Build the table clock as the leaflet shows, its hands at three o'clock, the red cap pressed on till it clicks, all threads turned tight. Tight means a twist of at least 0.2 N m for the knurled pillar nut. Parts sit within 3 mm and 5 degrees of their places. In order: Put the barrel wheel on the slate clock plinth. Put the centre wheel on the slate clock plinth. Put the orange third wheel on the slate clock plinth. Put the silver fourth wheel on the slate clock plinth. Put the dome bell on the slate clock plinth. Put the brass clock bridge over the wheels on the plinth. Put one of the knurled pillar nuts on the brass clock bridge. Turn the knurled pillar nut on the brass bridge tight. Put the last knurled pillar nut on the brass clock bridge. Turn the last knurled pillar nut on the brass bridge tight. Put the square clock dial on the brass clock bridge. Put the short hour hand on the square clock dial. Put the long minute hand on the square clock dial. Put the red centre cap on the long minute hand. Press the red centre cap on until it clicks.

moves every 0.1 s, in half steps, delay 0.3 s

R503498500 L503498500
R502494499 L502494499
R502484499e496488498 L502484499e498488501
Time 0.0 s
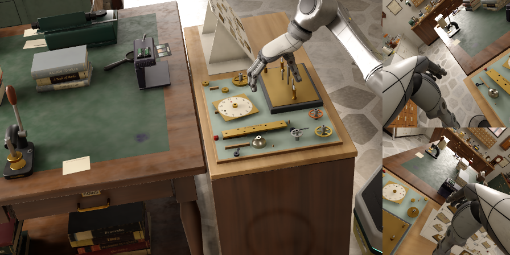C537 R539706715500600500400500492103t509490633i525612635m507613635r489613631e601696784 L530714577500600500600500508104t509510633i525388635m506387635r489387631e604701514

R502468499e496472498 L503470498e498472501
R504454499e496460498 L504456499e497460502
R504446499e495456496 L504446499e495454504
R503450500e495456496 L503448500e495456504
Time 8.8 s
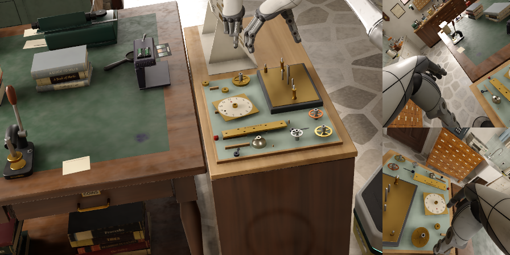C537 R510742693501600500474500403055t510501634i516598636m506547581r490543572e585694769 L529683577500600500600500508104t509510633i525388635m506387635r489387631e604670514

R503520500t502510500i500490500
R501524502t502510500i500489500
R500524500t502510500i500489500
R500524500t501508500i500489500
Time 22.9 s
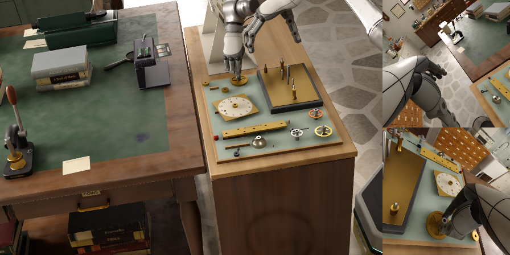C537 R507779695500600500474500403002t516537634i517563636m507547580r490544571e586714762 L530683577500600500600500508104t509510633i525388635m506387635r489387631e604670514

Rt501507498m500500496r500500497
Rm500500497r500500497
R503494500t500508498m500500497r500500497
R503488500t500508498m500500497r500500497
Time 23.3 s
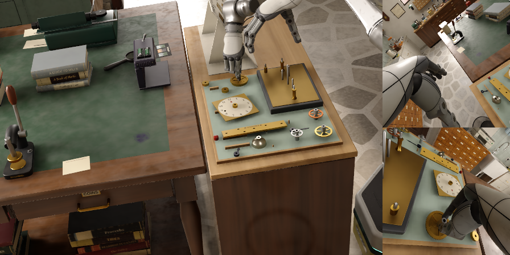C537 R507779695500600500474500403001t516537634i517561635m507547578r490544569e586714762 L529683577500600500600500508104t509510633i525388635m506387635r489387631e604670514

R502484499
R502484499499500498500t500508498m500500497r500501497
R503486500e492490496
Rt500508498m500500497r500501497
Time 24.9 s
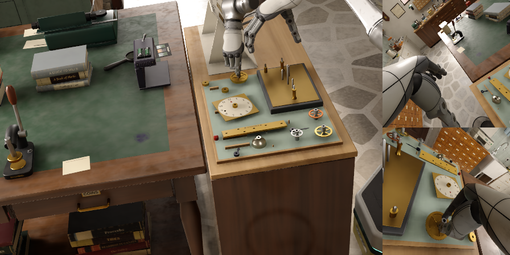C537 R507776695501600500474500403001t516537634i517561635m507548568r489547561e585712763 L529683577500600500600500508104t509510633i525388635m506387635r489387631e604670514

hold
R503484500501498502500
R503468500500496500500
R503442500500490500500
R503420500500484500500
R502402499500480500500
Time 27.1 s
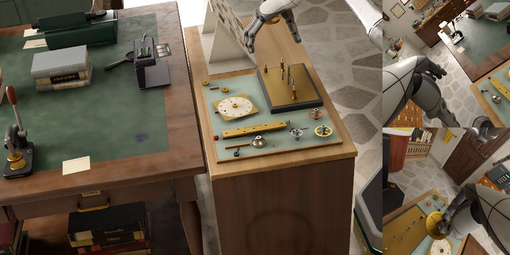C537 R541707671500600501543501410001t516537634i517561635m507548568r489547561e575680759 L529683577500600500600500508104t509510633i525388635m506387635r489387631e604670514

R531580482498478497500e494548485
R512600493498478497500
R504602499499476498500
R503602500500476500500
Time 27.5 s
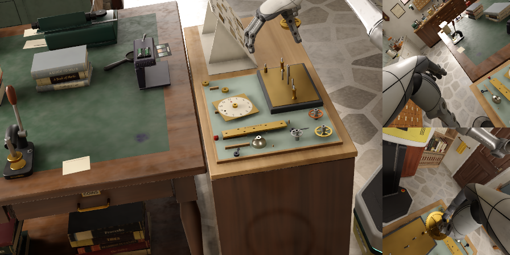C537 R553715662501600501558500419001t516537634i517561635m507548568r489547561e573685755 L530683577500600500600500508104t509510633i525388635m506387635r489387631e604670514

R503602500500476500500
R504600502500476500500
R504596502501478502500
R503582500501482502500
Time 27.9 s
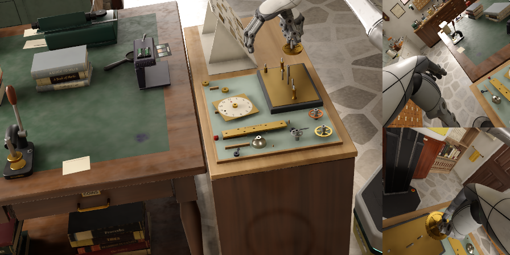C537 R553739662502600501572499431001t516537634i517561635m507548568r489547561e573699751 L529683577500600500600500508104t509510633i525388635m506387635r489387631e604670514

R503564500500486503500e501528482
R503534500
R503508500500498500500
hold
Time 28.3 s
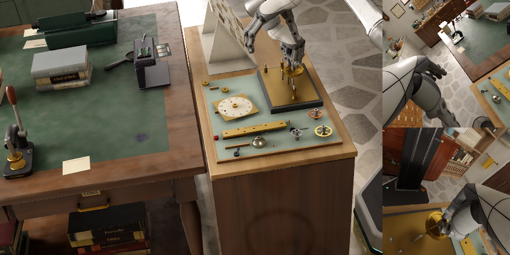C537 R553758662502600501581499442001t516537634i517561635m507548568r489547561e574708747 L529683577500600500600500508104t509510633i525388635m506387635r489387631e604670514

R501496502
hold
hold
hold
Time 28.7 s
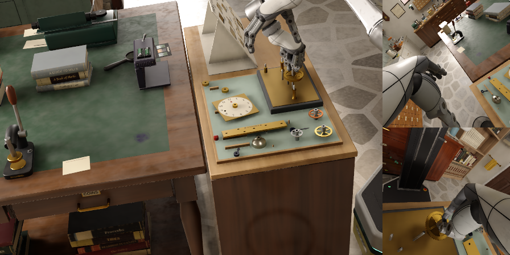C537 R553759662502600501582499443001t516537634i517561635m507548568r489547561e574709747 L530683577500600500600500508104t509510633i525388635m506387635r489387631e604670514

R501496502
hold
R501498502
hold
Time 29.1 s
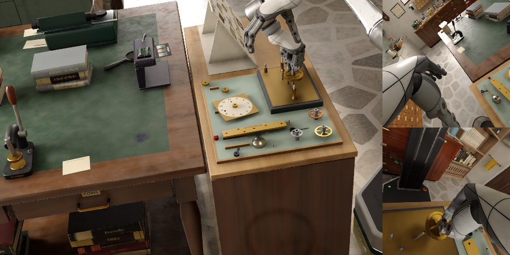C537 R553759662502600501582499443001t516537634i517561635m507548568r489547561e574709747 L530683577500600500600500508104t509510633i525388635m506387635r489387631e604670514

hold
R500504503501500502500
R498510504
R501514504
R502516503498500501500
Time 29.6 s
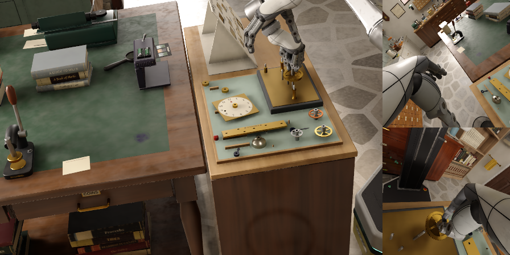C537 R553759663502600501582499443001t516537634i517561635m507548568r489547561e574709747 L530683577500600500600500508104t509510633i525388635m506387635r489387631e604670514

R503524500
R503532500
R501538502
R501540502
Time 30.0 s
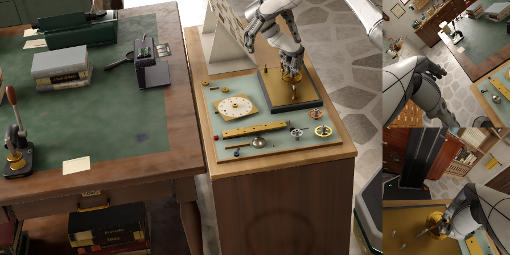C537 R552763663501600501582500443001t516537634i517561635m507548568r489547561e575711747 L529683577500600500600500508104t509510633i525388635m506387635r489387631e604670514

R501530502
R503516500
R503506500
Rt501509497i501494498
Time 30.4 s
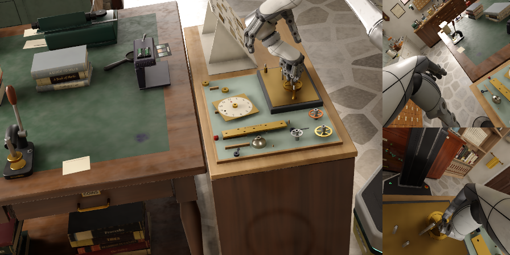C537 R552772663501600501582500443001t516537634i517561635m507548568r489547561e576716746 L529683577500600500600500508104t509510633i525388635m506387635r489387631e604670514

hold
Rt501508498
R501502502t501506499i501495499
Rt500502500i500498500
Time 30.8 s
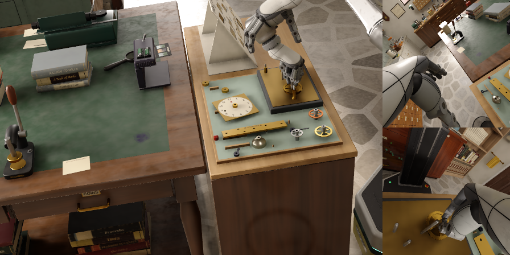C537 R552773663501600501582500443001t516538633i517561635m507548568r489547561e576716746 L530683577500600500600500508104t509510633i525388635m506387635r489387631e604670514

Rt500499500i500500499
Ri500500499
Rt500499500i500501500
Ri500501500
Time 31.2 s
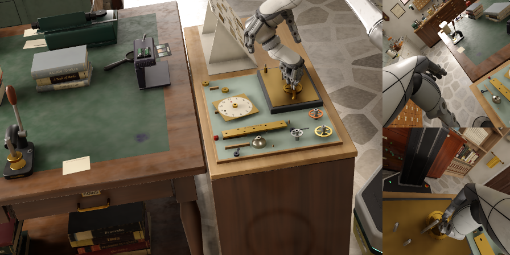C537 R552773663501600501582500443001t516537634i517562636m507548568r489547561e576716746 L530683577500600500600500508104t509510633i525388635m506387635r489387631e604670514

Rt500497499i500503500
Rt499494500i499507500m500499503r500499503
Rm500500505r500499506
Rm500497506
Rt500500501m499499507r500499506
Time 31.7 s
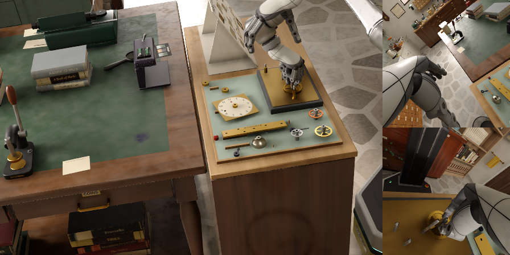C537 R552774663501600501582500443005t516534633i517565635m507548568r489547561e576716746 L530683577500600500600500508104t509510633i525388635m506387635r489387631e604670514

Rr500498505
Rt500501500m500501504
hold
Rm500500502
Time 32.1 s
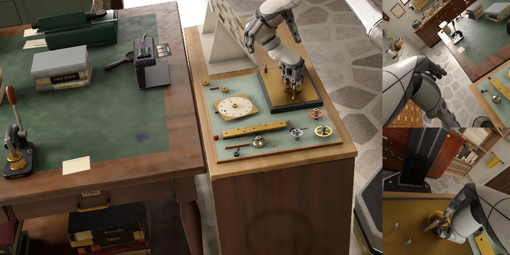C537 R552774663501600501582500443011t515530634i516571636m507546576r489545568e577716746 L530683577500600500600500508104t509510633i525388635m506387635r489387631e604670514

R503494500t500499500i500501500m500501502r500500501
R503474500
R503452498t500499500
R510446473
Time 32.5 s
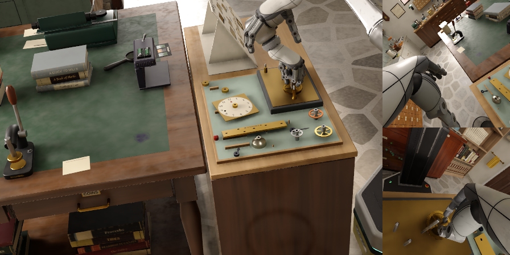C537 R552773663501600501582500443011t515531634i516571636m507546579r489543571e576716746 L530683577500600500600500508104t509510633i525388635m506387635r489387631e604670514

R516454444
R519476419e472494441
R523496403
R524506398498500501500
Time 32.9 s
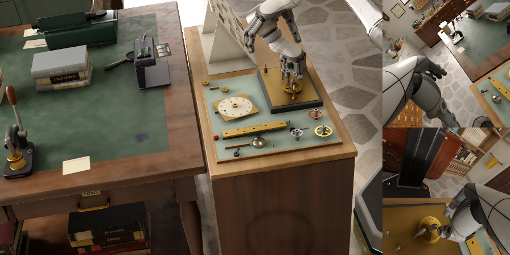C537 R554763657501600501582500443013t515530634i516572636m507547580r489543571e573712742 L530683577500600500600500508104t509510633i525388635m506387635r489387631e604670514

R525510397
R527512398
R526514401497500502500
R525516402
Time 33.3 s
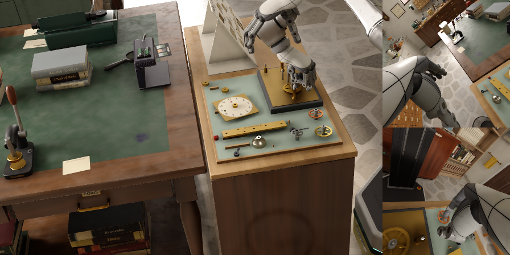C537 R559764634501600502582500443013t515530634i516572636m507547580r489543571e568714725 L529683577500600500600500508104t509510633i525388635m506387635r489387631e604670514

R524516405
R520522423
R512524446
R508514474
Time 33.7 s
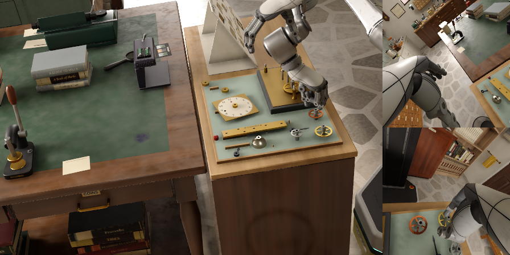C537 R564768612501600501582500443013t515530634i516572636m507547580r489543571e568717706 L530683577500600500600500508104t509510633i525388635m506387635r489387631e604670514

hold
hold
hold
R511514502498500501500
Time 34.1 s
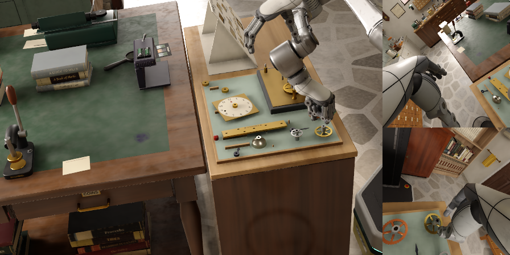C537 R565771604500600501582500443013t515530634i516572636m507547580r489544571e569719699 L530683577500600500600500508104t509510633i525388635m506387635r489387631e604670515

R518528501e507512502
R514530502
R505526504
R502516503
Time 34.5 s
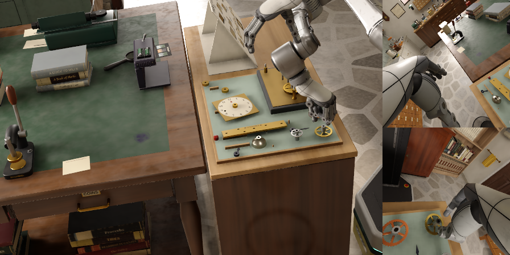C537 R567774604500600500582500443013t515530634i516572636m507547580r489544571e569721699 L530683577500600500600500508104t509510633i525388635m506387635r489387631e604670514

hold
hold
Rt500502500i500498500
Rt501505500i500495500
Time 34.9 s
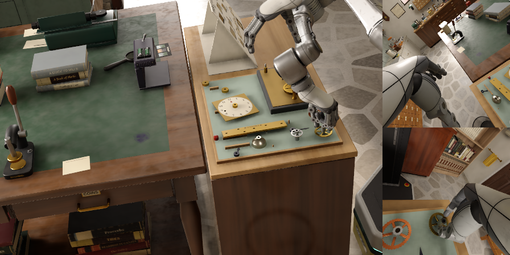C537 R568778605500600500582500443013t515530634i516572636m507547580r489544571e570722699 L530683577500600500600500508104t509510633i525388635m506387635r489387631e604670514

Ri500495500
Rt501504500i501494500
Rt501504500i501494500
Ri501494500
Rt500504500i500494500
Rt500501500i500497499
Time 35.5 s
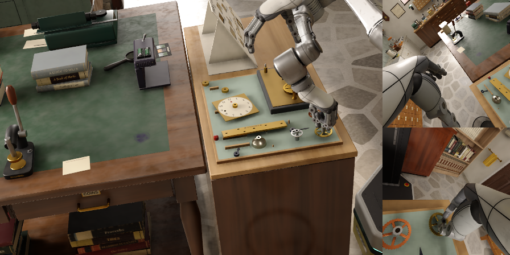C537 R568778605500600500582500443005t516535634i517565636m507547580r489544571e570722699 L530683577500600500600500508104t509510633i525388635m506387635r489387631e604670514

Rt501506498i501493497m500500498r500500498
Rt501509497i502491496m500500496r500500497
Rt500509497i501492497
Rt501509498i501492498m500500497r500500497
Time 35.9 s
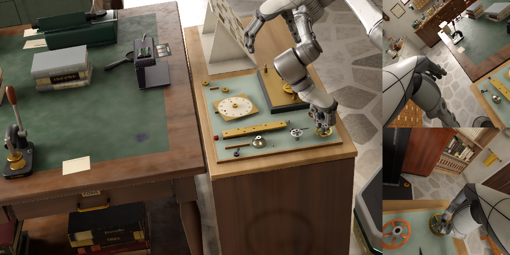C537 R568778605500600500582500443002t516536635i517562636m507547580r489544571e570722699 L530683577500600500600500508104t509510633i525388635m506387635r489387631e604670514

R504498502t500509498m500500497r500500497
Rt500508497i501491497m500500497r500500497
Rt500508498m500500497r500501497
Rt500508498m500500497r500501497
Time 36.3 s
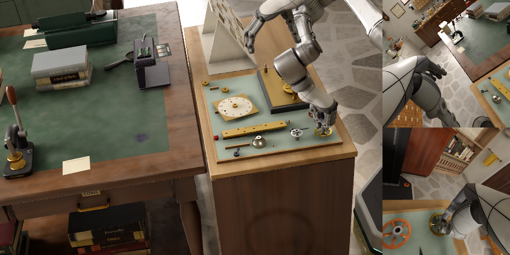C537 R568778605500600500582500443001t516538634i517562636m507548576r489544568e570722699 L530683577500600500600500508104t509510633i525388635m506387635r489387631e604670514

R501498502t500509497m500500497r500501497
Rt500509497m500500497r500501497
hold
Rt500508497m500501497r500501498
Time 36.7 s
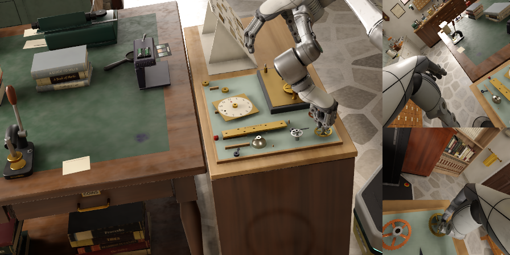C537 R568778605500600500582500443001t516537634i517561635m507548572r489545564e570722699 L530683577500600500600500508104t509510633i525388635m506387635r489387631e604670514

Rt500509497r500501499
R501496502t500509498
R501494502t500509498
R502490503t500509498
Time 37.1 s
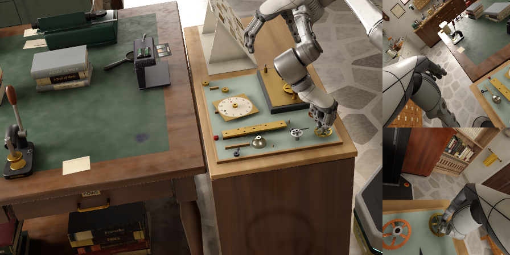C537 R568778605500600500582500443001t516538634i517561635m507549569r489546561e570722699 L530683577500600500600500508104t509510633i525388635m506387635r489387631e604670514

R502488503t500509497
R502480503t500509497
R500472507t500509497
R494464532t500508497
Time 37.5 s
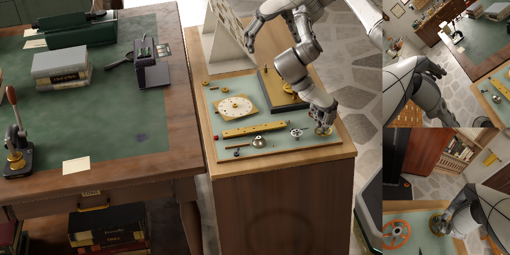C537 R568777605500600500582500443001t516538634i517561635m507549568r489546560e570722700 L530683577500600500600500508104t509510633i525388635m506387635r489387631e604670514

R487458560t500508497
R480458584t500508498
R477460597499500498500t500509498
R475462601t500509498
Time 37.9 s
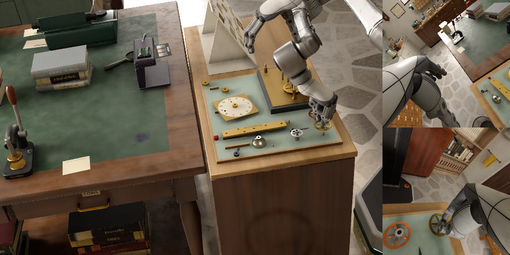C537 R567771609499600500582501443001t516538634i517561635m507549568r489546560e568719706 L530683577500600500600500508104t509510633i525388635m506387635r489387631e604670514

R475462601t500509497
R475464601t500509497e507470580
R476464602t500509497e510468577
R476464602500500497500t500508498e513470575
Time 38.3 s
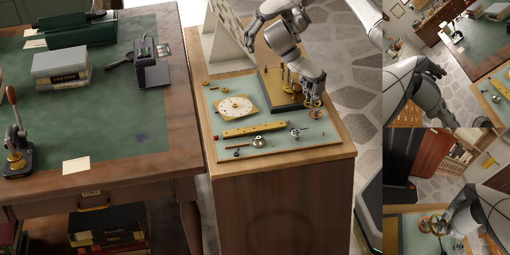C537 R561762630499600498582500443001t516538634i517561635m507549568r489546560e569715726 L529683577500600500600500508104t509510633i525388635m506387635r489387631e604670514

R476464602t500508498
R473464602t500508498
R475468598t500509497
R481484581t500509497
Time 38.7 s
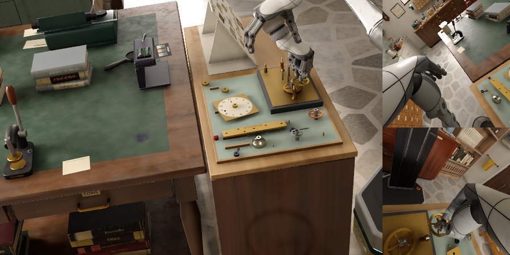C537 R556754652500600498582499443001t516538634i517561635m507549568r489546560e572708744 L530683577500600500600500508104t509510633i525388635m506387635r489387631e604670514

R486500562t500509497
R492504536t500508498
Rt500508498
Rt500509498
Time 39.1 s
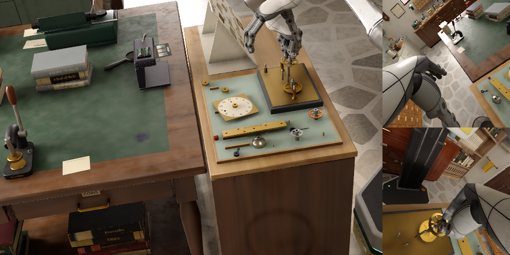C537 R550750671500600498582499443001t516538634i517561635m507549568r489546560e577704755 L530683577500600500600500508104t509510633i525388635m506387635r489387631e604670514

Rt500509497
Rt499509497
Rt499509497
Rt499508498
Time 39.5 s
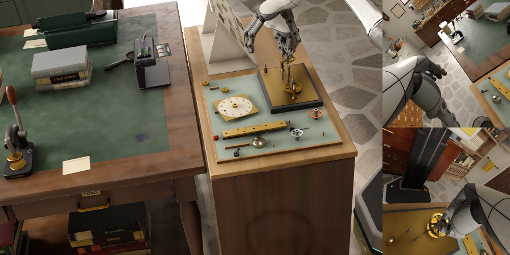C537 R550750673500600499582499443001t516538634i517561635m507549568r489546560e577704756 L529683577500600500600500508104t509510633i525388635m506387635r489387631e604670514

Rt499509498
R503498500t499509497
Rt499509497
Rt499509497
